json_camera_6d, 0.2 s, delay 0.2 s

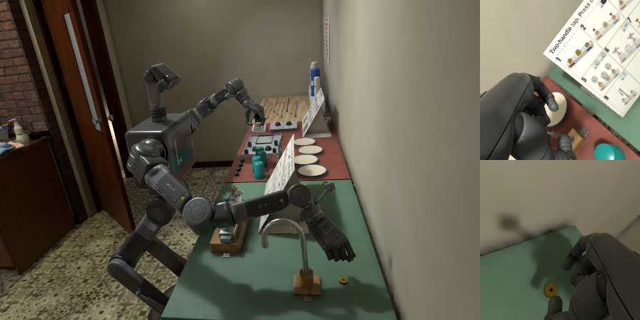R 303 287 1000, 34 82 46, 46 28 -84, 23, tips 16 21 107, 16 73 108, 6 44 74, -10 40 66, -21 39 60. L 79 -166 1646, 11 93 36, -85 -9 51, 19, tips 17 -23 107, 17 -71 108, 7 -43 74, -10 -40 66, -21 -39 60. Base. Camera 747, -11 -92 -36
{"right": {"position": [0.303, 0.287, 1.000], "rotation": [0.820, -0.501, 0.278, 0.458, 0.283, -0.843], "gripper": 0.023, "thumb": [0.016, 0.021, 0.107], "index": [0.016, 0.073, 0.108], "middle": [0.006, 0.044, 0.074], "ring": [-0.010, 0.040, 0.066], "little": [-0.021, 0.039, 0.060]}, "left": {"position": [0.079, -0.166, 1.646], "rotation": [-0.507, 0.365, -0.781, -0.854, -0.095, 0.511], "gripper": 0.019, "thumb": [0.017, -0.023, 0.107], "index": [0.017, -0.071, 0.108], "middle": [0.007, -0.043, 0.074], "ring": [-0.010, -0.040, 0.066], "little": [-0.021, -0.039, 0.060]}, "base": [0.000, 0.000, 0.000]}

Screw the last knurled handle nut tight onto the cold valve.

{"right": {"position": [0.315, 0.348, 1.003], "rotation": [0.897, -0.440, 0.049, 0.214, 0.336, -0.917], "gripper": 0.023, "thumb": [0.016, 0.020, 0.107], "index": [0.017, 0.073, 0.107], "middle": [0.007, 0.044, 0.074], "ring": [-0.010, 0.040, 0.067], "little": [-0.021, 0.039, 0.060]}, "left": {"position": [0.080, -0.166, 1.647], "rotation": [-0.508, 0.365, -0.780, -0.854, -0.097, 0.510], "gripper": 0.019, "thumb": [0.017, -0.023, 0.107], "index": [0.017, -0.071, 0.108], "middle": [0.007, -0.043, 0.074], "ring": [-0.010, -0.041, 0.066], "little": [-0.021, -0.039, 0.060]}, "base": [0.000, 0.000, 0.000]}
